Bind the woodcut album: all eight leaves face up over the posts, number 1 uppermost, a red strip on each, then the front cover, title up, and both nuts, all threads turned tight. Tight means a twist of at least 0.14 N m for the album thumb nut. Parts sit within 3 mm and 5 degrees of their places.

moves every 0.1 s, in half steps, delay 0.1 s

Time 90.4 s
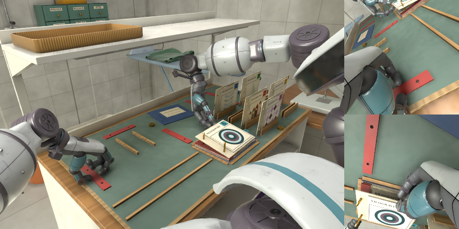C525 R540610473542527413493596527008t525561651i530590654m509588657e614541457 L438629409501600501428502430009t524464633i526423635m509446589e411579280

R529476472508512515500t498494501e583464494 L503478500i501504499m500500496
R553480448514506517500t497491502m497502500e624472493 L517468504t501496498m500500496
R569480437521500518500t497490502m499502501e648482487 L533464508m500500496
R576470438524496521500t498492501e652482476 L556468515
R576454447525496523500t499495501e651494469 L575472522499500498500t500496499m500499497
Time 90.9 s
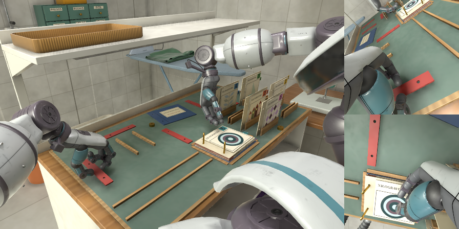C525 R548605464531540414483591537015t523553652i530590654m506587654e638535455 L442623409501600502428502430009t524464633i527423635m509446584e411578282

R572436458527496522500e640498463 L589478529
R570422473527496522500e629512462 L597482532499502498500
R567414489527494522500e614526464 L601484531499502498500
R566414503528494523500e603530463 L601482531499500498500
R566422514528496523500e593536464 L601484531
